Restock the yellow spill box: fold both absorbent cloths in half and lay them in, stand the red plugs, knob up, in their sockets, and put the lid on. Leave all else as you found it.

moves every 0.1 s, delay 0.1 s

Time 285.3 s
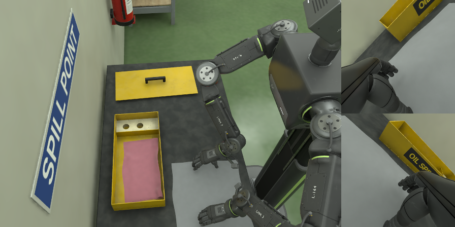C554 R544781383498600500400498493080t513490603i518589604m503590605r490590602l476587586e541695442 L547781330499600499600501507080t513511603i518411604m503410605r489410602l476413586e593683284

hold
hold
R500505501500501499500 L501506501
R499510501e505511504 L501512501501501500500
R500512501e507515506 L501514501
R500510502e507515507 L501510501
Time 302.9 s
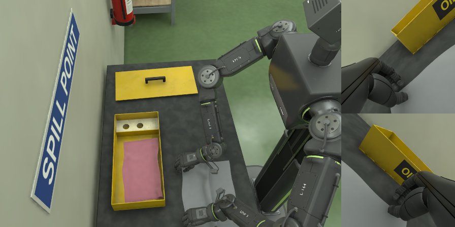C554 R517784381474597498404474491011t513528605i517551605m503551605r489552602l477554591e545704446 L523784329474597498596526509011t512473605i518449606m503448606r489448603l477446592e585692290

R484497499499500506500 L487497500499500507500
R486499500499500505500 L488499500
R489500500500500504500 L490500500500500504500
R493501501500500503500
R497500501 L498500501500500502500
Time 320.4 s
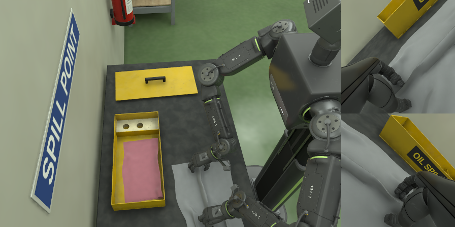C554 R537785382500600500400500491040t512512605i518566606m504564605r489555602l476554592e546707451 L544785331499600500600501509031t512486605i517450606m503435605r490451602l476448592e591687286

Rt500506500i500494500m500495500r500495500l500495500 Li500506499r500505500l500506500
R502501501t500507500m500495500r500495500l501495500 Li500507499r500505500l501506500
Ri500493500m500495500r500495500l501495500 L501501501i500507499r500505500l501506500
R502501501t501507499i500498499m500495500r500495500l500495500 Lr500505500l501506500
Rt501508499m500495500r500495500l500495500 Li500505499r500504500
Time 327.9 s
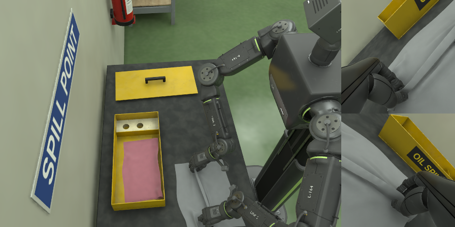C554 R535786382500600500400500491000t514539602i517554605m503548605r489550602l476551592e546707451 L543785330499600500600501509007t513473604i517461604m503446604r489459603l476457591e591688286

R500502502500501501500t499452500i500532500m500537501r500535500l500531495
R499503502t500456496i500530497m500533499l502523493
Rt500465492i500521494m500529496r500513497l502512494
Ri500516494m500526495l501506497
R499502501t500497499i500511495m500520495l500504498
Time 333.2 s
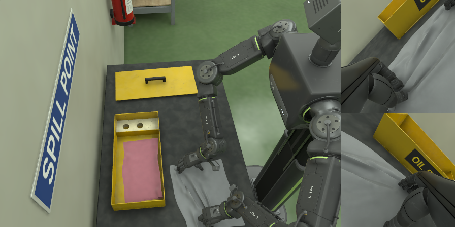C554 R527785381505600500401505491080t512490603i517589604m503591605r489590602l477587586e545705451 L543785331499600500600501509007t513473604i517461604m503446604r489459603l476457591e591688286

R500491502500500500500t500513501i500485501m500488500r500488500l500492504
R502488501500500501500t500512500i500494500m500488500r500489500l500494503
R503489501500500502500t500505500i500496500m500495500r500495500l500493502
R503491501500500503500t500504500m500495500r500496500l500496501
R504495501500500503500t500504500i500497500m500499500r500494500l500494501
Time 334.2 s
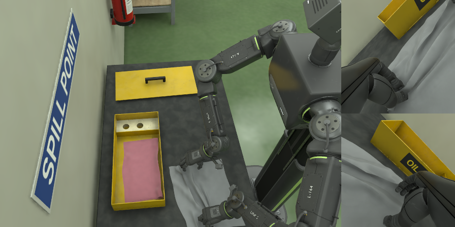C554 R528781382500600499400500491051t512508605i518571605m503573605r490572602l476575592e544704452 L543785330499600500600501509007t513473604i517461604m503446604r489459603l476457591e591688286

hold
R501502500
hold
hold
R501500501
hold
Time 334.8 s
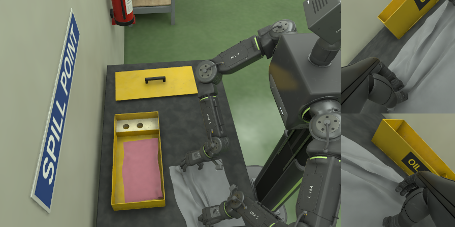C554 R529782382500600499400499491052t512507605i518572605m503572605r489573602l477574592e544705452 L543785330499600500600501509007t513473604i517461604m503446604r489459603l476457591e591688286

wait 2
R501504501500500501500
R502507501
R502509501
R501507501500500501500
R501505501
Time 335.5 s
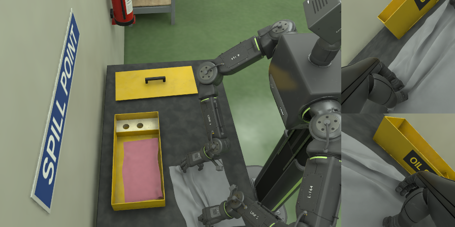C554 R529785382499600500400499491052t512507605i518572605m503572605r489573602l477574592e545706451 L543785330499600500600501509007t513473604i517461604m503446604r489459603l476457591e591688286

R500504501
hold
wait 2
Rt500505500i500495500m500495500r500495500l500495500
hold
R501501502i500495500m500495500r500495500
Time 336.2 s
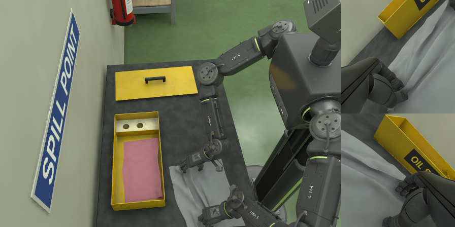C554 R529786382499600500400499491052t512506604i518571605m503571605r489572602l477573592e546707451 L543785330499600500600501509007t513473604i517461604m503446604r489459603l476457591e591688286

Ri500495500m500495500r500495500l500496500
Rt500505500i500495500m500495500r500495500l500496500
Rt500501500i500495500m500495500r500495500l500496500
Ri500495500m500495500r500495500l500496500
Ri500495500m500494500r500495500l500496500
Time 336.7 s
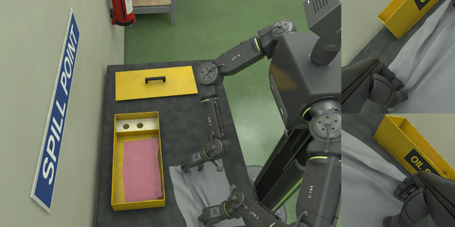C554 R529786382498600500400498491044t512507604i518563605m503566606r489563602l477566592e546707451 L543785330499600500600501509007t513473604i517461604m503446604r489459603l476457591e591688286

R501501501i500495500r500494500l500495500
Ri500495500m500494499r500494500l500495500
Ri500495500m500499499r500494500l500495500
Ri500495500r500494500l500495500
Ri500495500r500494500l500495500
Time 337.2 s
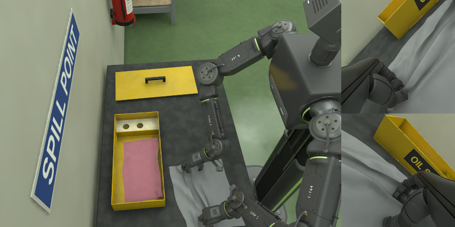C554 R529786382498600500400498491038t512507604i518555605m503561605r489555602l476558592e546707451 L543785330499600500600501509007t513473604i517461604m503446604r489459603l476457591e591688286

Ri500494500r500494500l500494500
Ri500494499r500494500l501494500
Ri500492499r500494500l501494500
Rt500506500i500496499r500503500l500501500
Rt501512500i499496499m500498500l500502500
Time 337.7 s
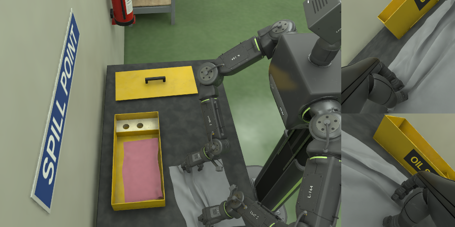C554 R529786382498600500400498491036t512507604i518549606m503563605r489546603l477549592e546707451 L543785330499600500600501509007t513473604i517461604m503446604r489459603l476457591e591688286

Rt501517498i499494497m500496499r500504500
Rt501518498i499493498m500495500r500500499l500499500
Rt501516497i500494498m500495499r500497500l500497500
Rt501512498i500495499m500495500r500496500l500496500
Ri500495500m500496500r500496500l500496500
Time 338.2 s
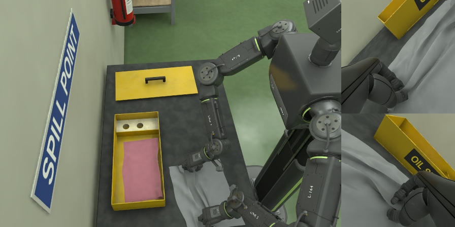C554 R529786382498600500400498491012t513524603i517540603m503557604r489548602l477549592e546707451 L543785330499600500600501509007t513473604i517461604m503446604r489459603l476457591e591688286

R501501501t501507499m500496500r500496500l500497500
Rt501508498i500493498m500496499r500496500l500496500
Rt501509498i499493497m500496500r500496500l500496500
Rt501509498i499494497m500496500r500496500l500496500
R501501501m500496500r500497500l500497500
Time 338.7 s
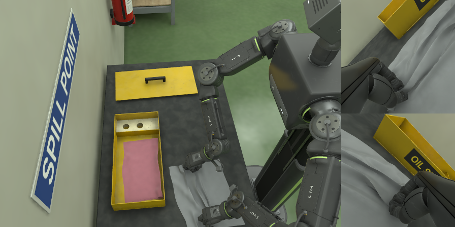C554 R529786382498600500400498491003t513529603i517536603m503552604r489542602l476543592e546707451 L543785330499600500600501509007t513473604i517461604m503446604r489459603l476457591e591688286

Rt501508498r500497500l501497500
hold
hold
Rm500497499
hold
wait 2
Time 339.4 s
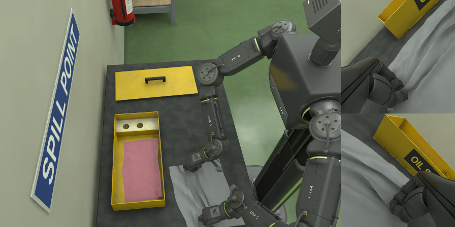C554 R529786382498600500400498491000t512530603i516537603m503549604r489539603l477540592e546707451 L543785330499600500600501509007t513473604i517461604m503446604r489459603l476457591e591688286

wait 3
R501502501
hold
hold
Rt502507498
R502501502
hold
hold
R501502501m500498500
hold
hold
Rt502507498
hold
hold
R502501502
hold
R502500502
Rt502507498
R501500501
hold
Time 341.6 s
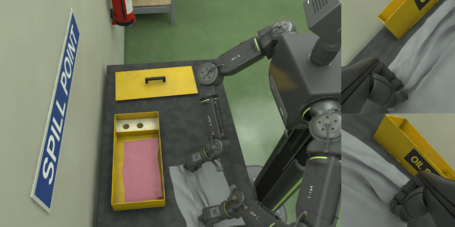C554 R529786382498600500400498491000t511531603i517537603m503548604r489539603l477540592e546707451 L543785330499600500600501509007t513473604i517461604m503446604r489459603l476457591e591688286

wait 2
Rt503505498i500497498m500501500r500502500l499502500
Rt502495501i501510503m500508501r499510501l497510501
Rt502484502i501523503m500515501r499521501l498525501
Rt501481502i501526502m500515501r499528501l500525500
Rt500485501i500524500m500515500r501522499
Rt500487500i500522498m500508500r502511498
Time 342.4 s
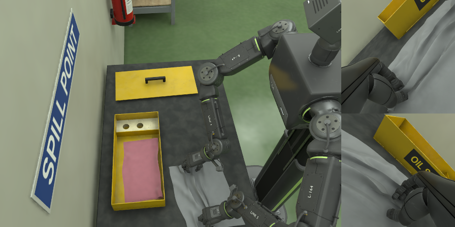C554 R529786382498600500400498491028t513519604i517557606m503563605r488563604l475564593e546707451 L543785331499600500600501509007t513473604i517461604m503446604r489459603l476457591e591688286

R500501501t500488500m500503500r501503499l501504499
Rt500488500i500503500
Rt500489500i500496501r500499500
hold
hold
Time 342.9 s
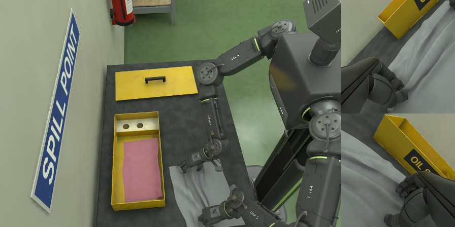C554 R529786382498600500400498491045t513510604i517570605m503568605r489568602l477570592e546707451 L543785330499600500600501509007t513473604i517461604m503446604r489459603l476457591e591688286

hold
hold
R501501501
Rt500496500
hold
Rt500497501
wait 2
R501501501t500497500
Rt500504500i500497500m500499500r500495500l500495500
Rt501510499i500495500m500498500l500494500
Rt501515498i500493499m500496499r500495500
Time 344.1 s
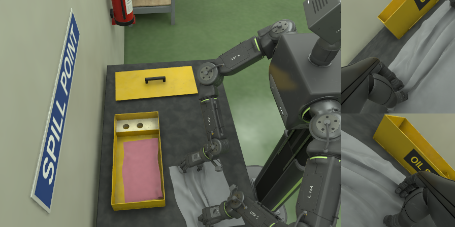C554 R529785382499600500400499491044t512510605i517567605m503567605r489565602l477567592e546707451 L543785330499600500600501509007t513473604i517461604m503446604r489459603l476457591e591688286

R499502501t501515498i500494499m500496499r500497500l500497500
R498502501500500502500t501513498i500494500m500495500r500496500l500496500
R498501501t501511498i500495500m500495500r500496500l500496500
R498501501500500502500t500496501i500499501m500498501r500496500
R498501501500500502500i500497501m500496501r500495500l501495500
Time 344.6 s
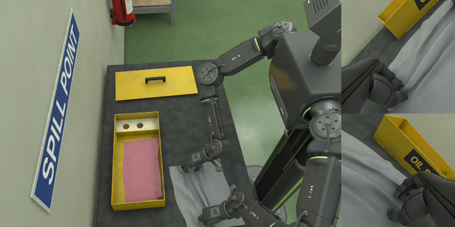C554 R528786382498600500400498491024t513522603i517557605m503560604r489559602l476560592e546707451 L543785330499600500600501509007t513473604i517461604m503446604r489459603l476457591e591688286

R498502501r500495500l501495500
R499502501i500495500m500495500r500495500l500495500
R499502501i500494500m500494500r500495500l500495500
Ri500494500r500495500l500495500
R499502501i500494500m500495500r500495500l500494500
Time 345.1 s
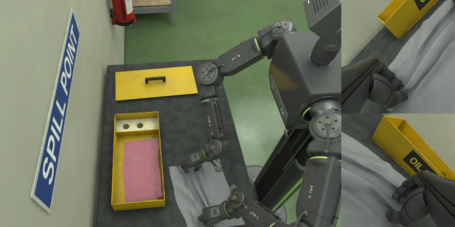C554 R527786382496600500400496491022t513518604i517552606m503554606r489551602l477553592e546707451 L543785330499600500600501509007t513473604i517461604m503446604r489459603l476457591e591688286

R499502501i500494500m500494500r500495500l500494500
R499502501i500494500m500494500r500495500l500494500
R499502501i500493499m500494499r500494500l500494500
R499502501i500493498m500493499r500494500l500494500
Ri500494498m500494499r500494500l500495500
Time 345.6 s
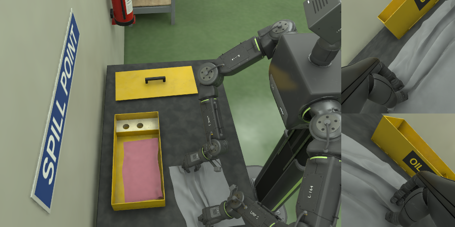C554 R527785381496600500400496491016t513516604i517542605m503547606r489543603l476544592e546707451 L543785330499600500600501509007t513473604i517461604m503446604r489459603l476457591e591688286

R499501501m500495500
R499502501m500495500
R498502501t500506500i500503501m501500500
Rt500513499i500499500m500499499
R498501501t501519497i500496499m500498499
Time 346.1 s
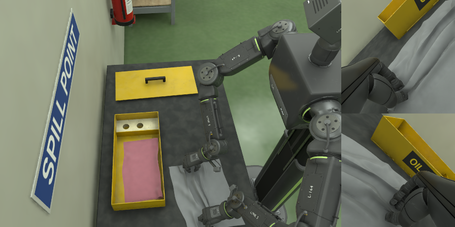C554 R526785381497600500400497491012t512515605i517539604m504540605r489538602l476540592e546707451 L543785330499600500600501509007t513473604i517461604m503446604r489459603l476457591e591688286

Rt502521496i499493498m500496499
R497502501t502517496i499494498m500496499
Rt501514496i499494497m501496498
hold
hold
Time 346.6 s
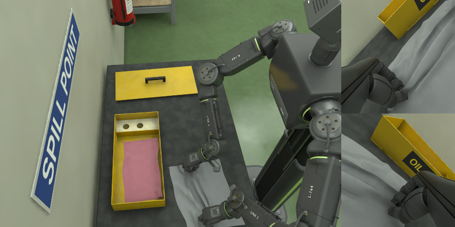C554 R526786381496600500400496491000t512525604i517537604m504538605r489538602l476540592e546707451 L543785330499600500600501509007t513473604i517461604m503446604r489459603l476457591e591688286

hold
hold
hold
hold
R499500501
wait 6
R500498501 L500499501
R501496501 L500497501
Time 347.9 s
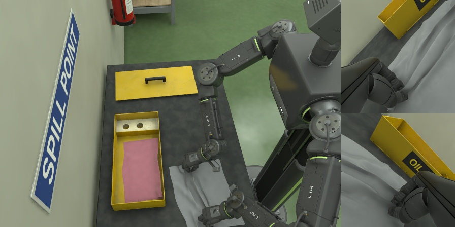C554 R525786381496600500400496491000t512525604i517537604m504538605r489538602l476540592e546707451 L543785330499600500600501509007t513473604i517461604m503446604r489459603l476457591e591688286

R501494501 L500495501
R501493501 L501493501
R501491501 L501490501
R501489501 L501489501
R501487501 L501487501
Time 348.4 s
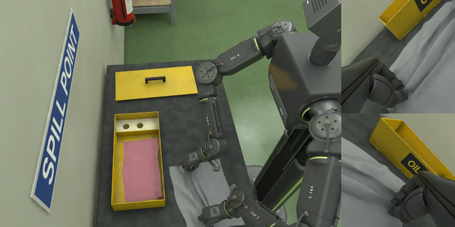C554 R525784381496600500400496491000t512526604i517538604m504538605r489538602l476540592e545706451 L543784330499600500600501509007t513473604i517461604m503446604r489459603l476457591e592687285

R500486501 L501486501
R501486501m499496499 L501485501
R501487501 L501486501
R501490501 L501490501
hold
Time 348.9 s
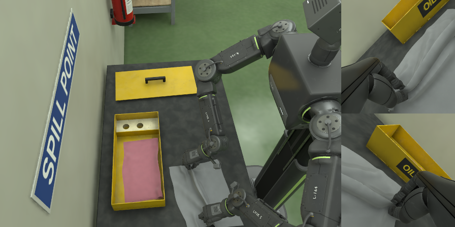C554 R525778381496600500400496491000t512525604i517538604m503538605r489538602l476540592e543704453 L543778331499600500600501509007t513473604i517461604m503446604r489459603l476457591e594684284

hold
R501499501
hold
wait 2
R502495501 L499495501
R502490501e496493500 L498489500
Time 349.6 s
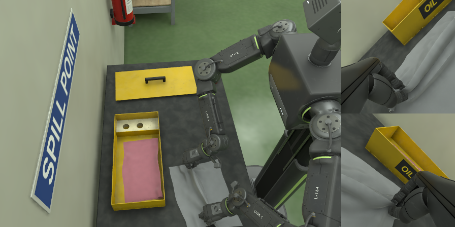C554 R525777381496600500400496491000t512525604i517538604m503538605r489538602l476540592e543703453 L543777330499600500600501509007t513473604i517461604m503446604r489459603l476457591e594683283

R503480502500499501500e492486501 L496480500499500502500
R504472502500499502500e486473498 L494472499499499503500
R505465502e481458491 L492465499
R506463502500500502500e479446485 L491462499500500503500
R504461503500500502500e481441483 L490460499500500504500
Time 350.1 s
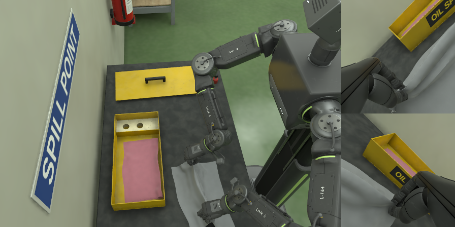C554 R526767382494600499401494490000t512525604i517538604m503538605r489538602l476540592e539695453 L540767330496600499599504509007t513473604i517461604m503446604r489459603l476457591e597679282

R502459504500500503500e485441486 L488459500500500505500
R497456505500500504500e489443490 L484457502500500505500
R492454505500500505500e493446492 L480454504499500506500
R486452506500500506500e495448498 L477452505499500507500
R483451506500500507500e498450502 L474451505499500508500
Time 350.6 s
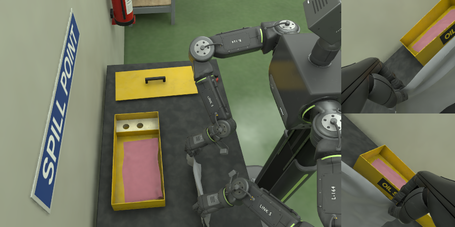C554 R525749383488599498401488490000t512525604i517538604m502538605r489538602l476540592e533672448 L533749330489599499599511509007t513473604i517461604m503446604r489459603l476457591e601673279

R480452507500500507500e501449502 L472452507499500508500
R477455509499501507500e503452504 L469456508499500508500
R469465513499501507500e503462510 L464465512499500507500
R461475517499500507500e501479520 L457475516500500507500
R452486521500500506500e499494526 L450485521500500506500
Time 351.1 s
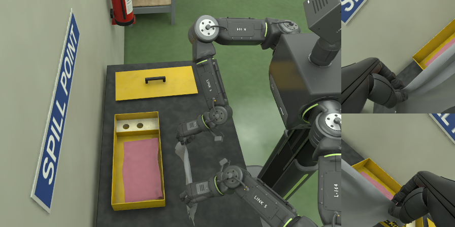C554 R514731386478598497403478491000t513526604i517538604m502538605r489538602l476540592e533651450 L519731333479598497597521509007t513472604i517461605m503446604r489459603l476457591e598669280

R447492524500500506500 L446492524499500506500
R444496525500500506500e498510530 L444495526499500506500e449503524
R444497525499500506500e498520533 L444497526499500506500e450505528
R444498526499500506500e499521530 L444497526500500507500e452504531
R444498526499500506500e500516524 L444498526500500507500
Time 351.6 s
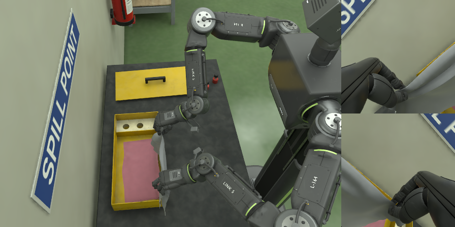C554 R489728396470595497405470491000t513526604i517538604m502538605r489538602l476540592e532654464 L493728343471596497595530509006t513472604i517461605m503446604r489459603l476457591e574670290

R443498526499500507500e500512514 L443498526499500507500
R443498526499500507500e500510509 L443498525499500506500
R445497525499500506500 L445498524499500506500
R449497524500500506500 L449498523500500506500
R459498519500500505500 L459498519500500505500
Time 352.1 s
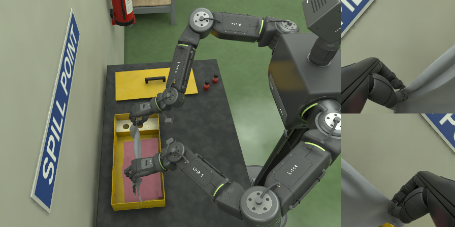C554 R467728405463593496408463491000t513526604i517538604m502538605r489538602l476540592e532657469 L471728352464593496593536509006t513472604i517461605m503446604r489459603l476457591e561672302

R471498514e500516504 L471498514500500504500
R484498508 L485499507
hold
L500500501
R502500500499500501500
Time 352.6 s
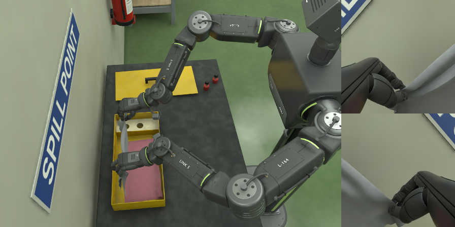C554 R456727410460592497409460491000t513526604i517538604m502538605r489538602l476540592e532661470 L461727357460592496591540509006t513472604i517460605m503446604r489459603l476457591e554674311

hold
hold
R501499500
hold
hold
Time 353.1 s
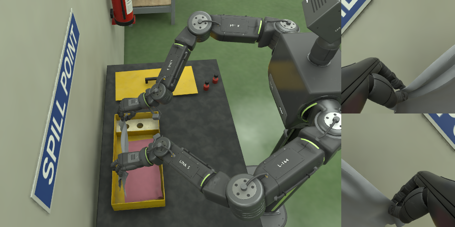C554 R456727410459591496409459491000t513526604i517538604m502538605r489538602l476540592e532662471 L461728357460592496591540509006t513472604i517460605m503446604r489459603l476457591e554674311

Ri500493497
hold
hold
Rt501514496
hold
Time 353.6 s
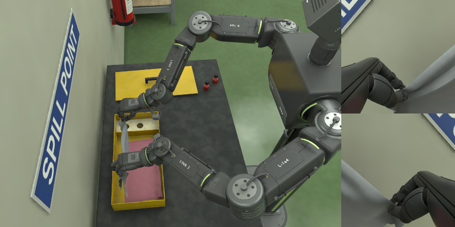C554 R456727410459591496409459491000t513526604i518537604m502538605r489538602l476540592e532662471 L461728357460592496591540509006t513472604i517460605m503446604r489459603l476457591e554674311

hold
hold
hold
hold
hold
